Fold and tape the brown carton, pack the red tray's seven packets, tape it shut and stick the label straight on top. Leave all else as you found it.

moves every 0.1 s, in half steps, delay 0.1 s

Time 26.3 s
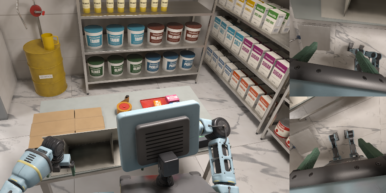C538 R528728405501600500599499511110e597689434 L416754406500600499599500510110e394701332

hold
R500498500 L500498500
R500490500e493504505 L500490500e500490498
R500480498e489504506 L500480500e500480498
R500470498e489496504 L500470500e500472498
R500464500e491488502 L500464500e500470498
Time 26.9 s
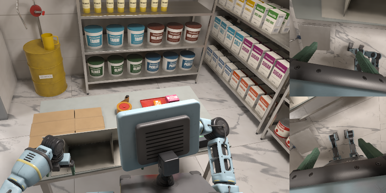C538 R528725404501600500599499511110e596689435 L416751406500600500599500511110e395697332

R500456500e490482500 L500454500e500468498
R500458500502500500500e492480499 L500458500e498470500
R500464500e494476499 L500464500e498470500
R500466500e496474497 L500466500502500500500e498468500
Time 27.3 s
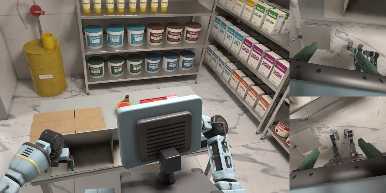C538 R528715404500600501599499511110e594685434 L416742406500600500599500510110e395691332

R500460500e496470497 L500460500e498466498
R500456500e496468497 L500458500e498464500
R500458500e497466495 L500456500e500462502
R500462500e499468496 L500460500e500464502
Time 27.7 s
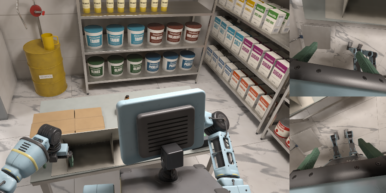C538 R528706404501600501599499511110e593678434 L416733406499600501599500510110e394683332

R500460500e499468496 L500460500e500464500
R500458500e497466495 L500460500e500462500
R500460500e499466496 L500460500e500462500
R500462500e499466494 L500460500e500462500
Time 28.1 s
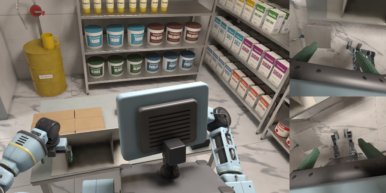C538 R528698404501600501599499511110e593671433 L416724406499600501599500510110e394674332

R500462500e499466494 L500460500e500462498
R500460500e499466494 L500462500e500462498
R500464500502500500500e501466494 L500466500e500462498
R500466498e501466494 L500464500e500462498
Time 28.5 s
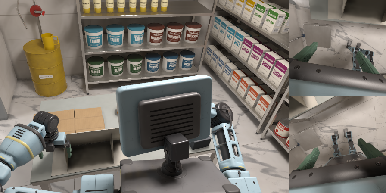C538 R528689404500600501599499511110e593663431 L416715406500600500599500510110e394666332

R500464498e501466492 L500462500502500500500e501460496
R500460500e502464490 L500460500e501454496
R500456500e502458488 L500456500e503444496
R500454500e505456487 L500454500e505438495
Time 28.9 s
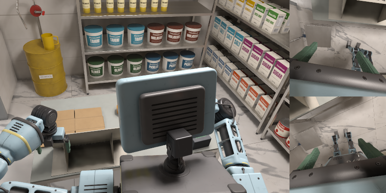C538 R528681404500600502599499511110e594655429 L416707406499600501599501510110e395656331

R500458500e505458485 L500458498e505440495
R500460498e507460483 L500458498e507438495
R500460498e508460481 L500460500e509436496
R500464500e506464481 L500462500e509438498
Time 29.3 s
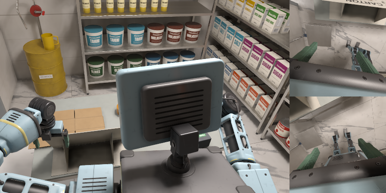C538 R529671404501600502599499511110e595646425 L416697405499600501599500510110e396642330

R500468502e506468477 L500466502e511438498
R500474502e509470473 L500474502e512434500
R499484504498500500500e508480477 L500486502498500500500e511446504
R499494506e504496489 Le507472507
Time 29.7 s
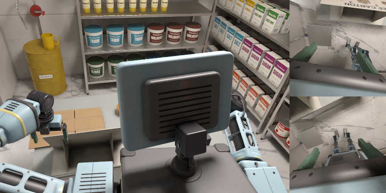C538 R529665404501600502599499511110e597640420 L416691406499600501599500510110e399628330

R499504506498500500500 L500506502498500500500
hold
hold
hold
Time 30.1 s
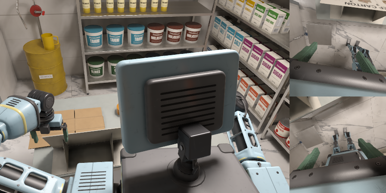C538 R528665405501600500599499511110e597641420 L416692406500600499599500510110e399628331

hold
hold
L498498500
L496498497
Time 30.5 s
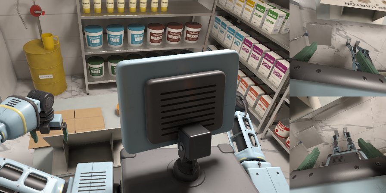C538 R528665405501600500599499511110e597641420 L416691406500600500599500510110e399628331

L495498495500498498500
L493500493
L490502490500498498500e497506485
L490502488502498498500e499502484
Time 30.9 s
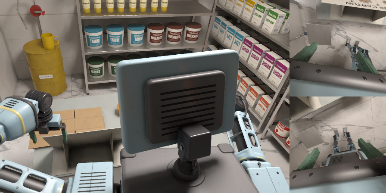C538 R528665405501600500599499511110e597641420 L415691405501600500599499511110e398629329

L490502488502498498500
L488502486503498496500
L486506485501496496500e493516480
L488508486501496496500e494516479
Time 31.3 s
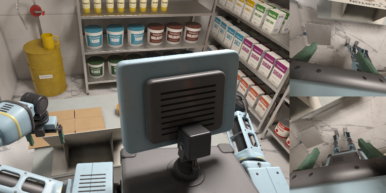C538 R528665405501600500599499511110e597641420 L413692402503600501599497513110e397632325

L491510484501498494500e494518479
L493512484501500494500e492524476
L493514484503500494500e494524479
L497518485501500492500e493528482
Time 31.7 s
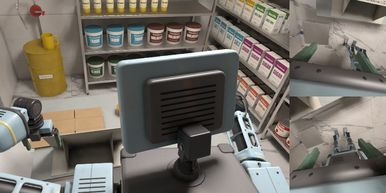C538 R528665405501600500599499511110e597641420 L411695399507600502599493514110e396637320

L500516488501500492500e493530484
L504520491502502490500e492536488
L509520494504504491500e492538486
L513522496504506491500e493538493
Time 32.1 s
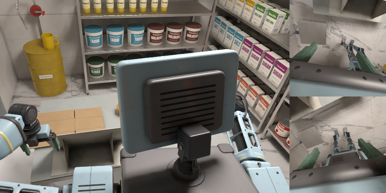C538 R528665405501600500599499511110e597641420 L411699396514599504598486513110e394645317

L516522499503508493500e494536499
L522522504501510492500e493540505
L525520507502512490500e494538509
L529518509502512490500e495540513
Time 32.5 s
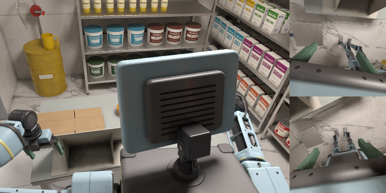C538 R528665404501600500599499511110e597641420 L415703396521598505598479506110e393653317

L534518513503514493500e493538517
L536514515503516494500
L537512517503518494500
L539512518503518496500
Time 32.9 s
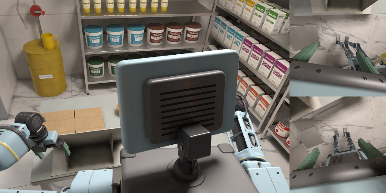C538 R528665404501600500599499511110e597640420 L422707399527596504596474495110e392660322

L539506520502518498500
L539502520504520499500e500514535
L539500520504520501500e501502537
L543496520506524503500e502498541
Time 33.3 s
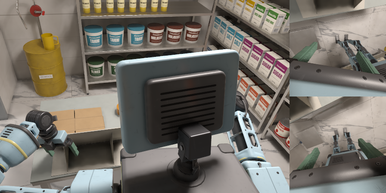C538 R528665405501600500599499511110e596641420 L430709403528596502594472482110e392664329

L541492522505524505500e504496543
L536496517501522504500e504496542
L530494516503520507500e504492535
L526492513502518509500e506488536
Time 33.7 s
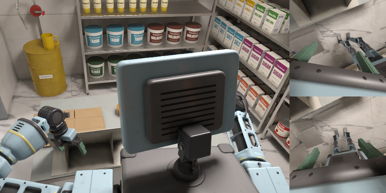C538 R528665405501600500599499511110e596641420 L438708407525597500591476465110e393663338

L522488512502518509500e505484529
L520488512502518509500e507480530
L517492509502516511500e507480528
L513488508502514511500e506478523
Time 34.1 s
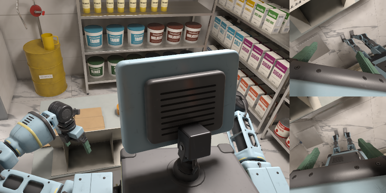C538 R528665404501600500599499511110e597640420 L443706409519598499587483453110e394659345

L511488508502512511500e506476521
L507488507502512511500e507478520
L505486507502510511500e507478518
L503490505500508510500e507478516
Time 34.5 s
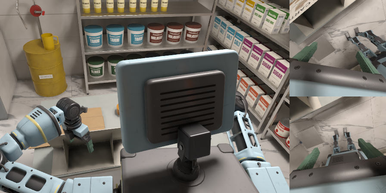C538 R528665405501600500599499511110e596641420 L445703411510599499583491444110e395654349

L501492504500508508500e506478511
L499490504502506509500e505480507
L500494502500506508500e504486509
L500492502501504506500
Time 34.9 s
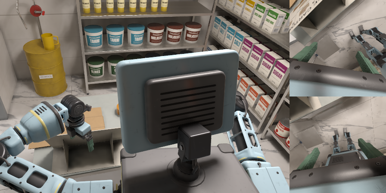C538 R528665405501600500599499511110e596641420 L445701412504600500580497440110e397650351

L500494502501504504500
Le504488503
L500496500500502502500
hold
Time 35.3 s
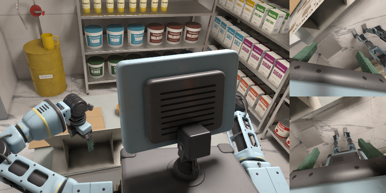C538 R528665405501600500599499511110e596641420 L445700412501600500578500438110e397648352

hold
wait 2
B500499500
B501498500
B502496500
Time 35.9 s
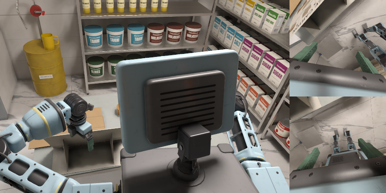C538 R529665405501600500599499511110e597641420 L445700412500600500578500438110e398648352

B502494500
B502492500
B503491500
B504490501
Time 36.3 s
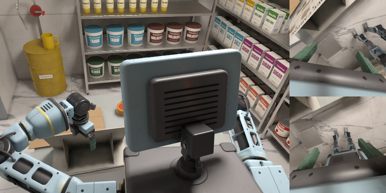C538 R532665406501600500599499511110e600641422 L449700414500600500578500438110e401648353

B504488501
B504486500
L502500500 B505485500
B506483501
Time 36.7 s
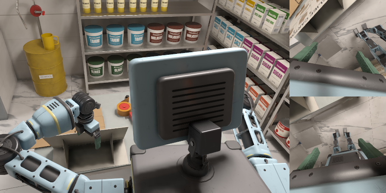C538 R537665409501600500599499511110e605641424 L454700416500600500578500438110e406648356

B506482501
B506480500
B507479500
B508478501
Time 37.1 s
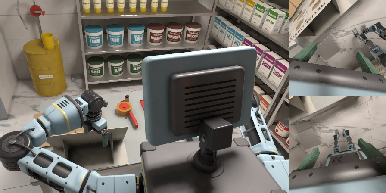C538 R545665412501600500599499512110e613641428 L462700420500600500578500438110e414648359

B508476501
B508475501
B509474501
B509473501
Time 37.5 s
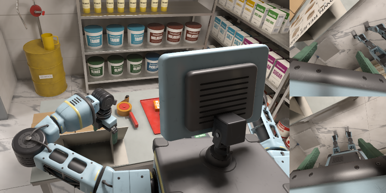C538 R555665417501600500599499512110e623641433 L472700424500600500579500438110e424648364

B509471501
B510470501
B511469501
B511468501
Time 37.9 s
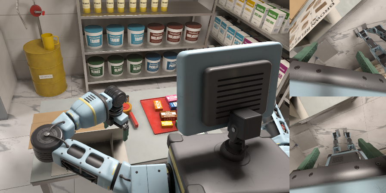C538 R567665423501600500599499512110e635641439 L484700430500600500579500439110e437648369

B511466501
B511466501
B511465501
B512464501
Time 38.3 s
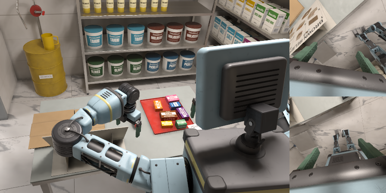C538 R581665430501600500599499513110e649641446 L498700436500600500579500439110e451648375

B512463501
B512463501
B513462501
B513461501
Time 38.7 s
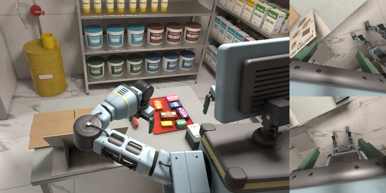C538 R597665437501600500599499513110e664641454 L513700443500600500579500439110e466648382

B513461501
B513461501
B513460501
B514459502
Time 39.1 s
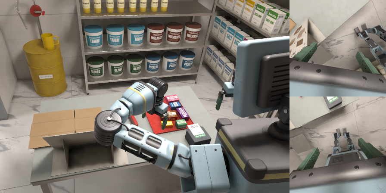C538 R613665445501600500599499513110e680641462 L529700451500600500579500439110e483648390

B514459502
B514459501
B513459501
B513459501
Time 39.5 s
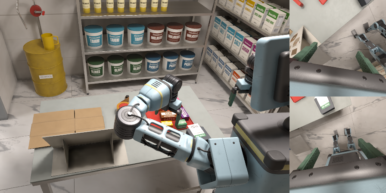C538 R629665453501600500599499514110e697641470 L546700459500600500580500440110e500648397

B514459501
B514459501
B514459501
B513459501
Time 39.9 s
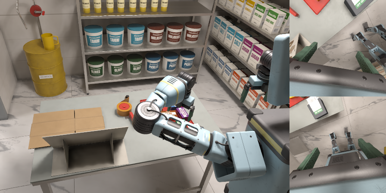C538 R646665462501600500599499514110e714641479 L563700467500600500580500440110e516648405

B513460502
B513460502
R500500500 B514460501
B514460501
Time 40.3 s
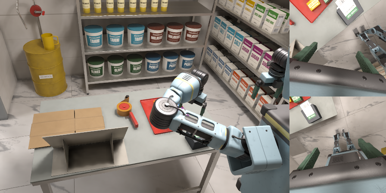C538 R662665469501600500599499514110e730641487 L579700475500600500580500440110e533648413

B513461501
B512462501
B512462501
B513463501
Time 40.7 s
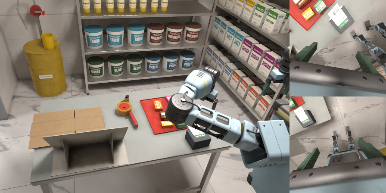C538 R678665477501600500599499515110e746641495 L595700482500600500580500440110e549648420

B513463501
B512464501
B511465501
B511466501
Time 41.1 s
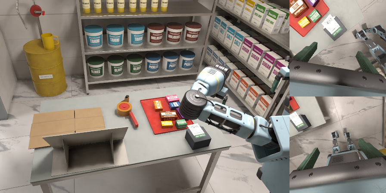C538 R693665485501600500599499515110e760641503 L609700490500600500581500441110e564648427

B511467501
B511468501
B511469501
B510470501
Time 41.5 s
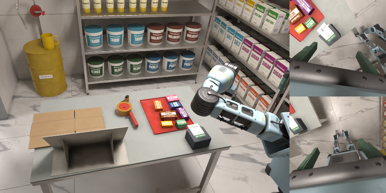C538 R706665492501600500599499515110e773641510 L622700496500600500581500441110e577648434

B509471501
B509472501
B509474501
B508475501
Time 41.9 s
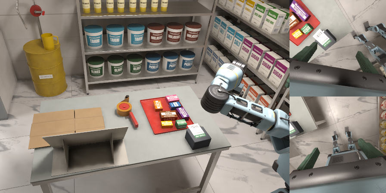C538 R717665497501600500599499516110e784641516 L634700502500600500581500441110e588648439

B508476501
B508477501
B507479501
B506481500
